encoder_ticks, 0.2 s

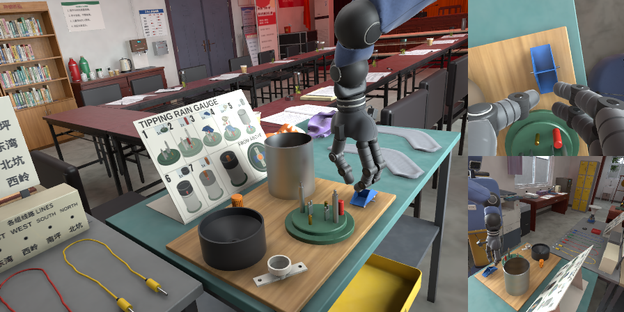R joints 124 10 -122 108 -62 23 -10, 688 33 87, 2 -8 -100, -97 -24 0, 17, tips 0 -20 177, 15 19 178, -15 19 178. Torso joints 541. Camera 62 497 456, 90 -25 -35, -30 -94 -12
3455,2165,663,3282,1346,2306,1937,17,0,-20,177,15,19,178,-15,19,178,541

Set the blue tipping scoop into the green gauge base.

3446,2166,664,3280,1343,2301,1964,17,0,-21,177,15,19,178,-15,19,178,541
